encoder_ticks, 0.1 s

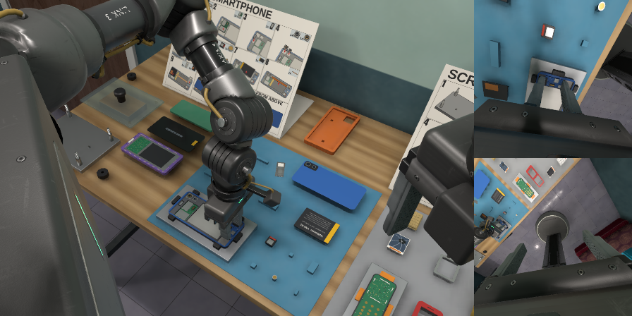R joints 129 17 -85 120 -84 41 -163, 375 -96 482, 0 0 -100, 0 -100 0, 110. L joints 81 43 -125 119 -55 -25 -79, 365 302 34, 0 0 -100, -85 -52 0, 31. Torso joints 829. Base. Camera 162 -170 787, 29 62 -73, 90 -43 -1
3518,2244,1083,3415,1095,2510,193,110,2967,2542,624,3401,1422,1766,1149,31,829,0,0,2048

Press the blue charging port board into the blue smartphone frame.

3518,2244,1083,3415,1095,2510,193,110,2966,2542,624,3400,1423,1766,1146,29,829,0,0,2048
